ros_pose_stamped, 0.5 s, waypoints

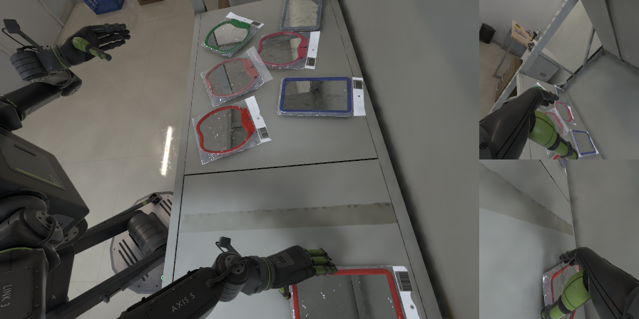R 368 -642 14, -3 -54 -84, 99 -11 4, 96, tips 16 -9 123, 21 106 124, 4 106 125, -13 107 122, -28 104 102. L 462 75 291, 59 -78 -20, -79 -61 3, 96, tips 15 12 123, 21 -106 124, 4 -106 125, -13 -107 122, -28 -104 102. Camera 344 -623 648, 20 44 -88, 69 -70 -19
right_pose: {position: {x: 0.3681, y: -0.6423, z: 0.0143}, orientation: {x: 0.718, y: 0.636, z: -0.198, w: 0.201}}
right_gripper: {position: 0.0960}
right_thumb: {thumb_x: 0.0160, thumb_y: -0.0093, thumb_z: 0.1225}
right_index: {index_x: 0.0211, index_y: 0.1060, index_z: 0.1241}
right_middle: {middle_x: 0.0041, middle_y: 0.1060, middle_z: 0.1252}
right_ring: {ring_x: -0.0125, ring_y: 0.1067, ring_z: 0.1216}
right_little: {little_x: -0.0281, little_y: 0.1044, little_z: 0.1022}
left_pose: {position: {x: 0.4620, y: 0.0747, z: 0.2906}, orientation: {x: 0.699, y: -0.336, z: 0.561, w: 0.289}}
left_gripper: {position: 0.0960}
left_thumb: {thumb_x: 0.0150, thumb_y: 0.0120, thumb_z: 0.1231}
left_index: {index_x: 0.0211, index_y: -0.1056, index_z: 0.1242}
left_middle: {middle_x: 0.0040, middle_y: -0.1062, middle_z: 0.1253}
left_ring: {ring_x: -0.0126, ring_y: -0.1069, ring_z: 0.1215}
left_little: {little_x: -0.0281, little_y: -0.1044, little_z: 0.1022}

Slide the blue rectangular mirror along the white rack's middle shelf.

right_pose: {position: {x: 0.3985, y: -0.5921, z: 0.0774}, orientation: {x: 0.683, y: 0.643, z: -0.146, w: 0.314}}
right_thumb: {thumb_x: 0.0159, thumb_y: -0.0113, thumb_z: 0.1232}
right_index: {index_x: 0.0211, index_y: 0.1056, index_z: 0.1243}
right_middle: {middle_x: 0.0039, middle_y: 0.1063, middle_z: 0.1253}
right_ring: {ring_x: -0.0126, ring_y: 0.1067, ring_z: 0.1216}
left_pose: {position: {x: 0.4617, y: 0.0750, z: 0.2908}, orientation: {x: 0.698, y: -0.336, z: 0.562, w: 0.290}}
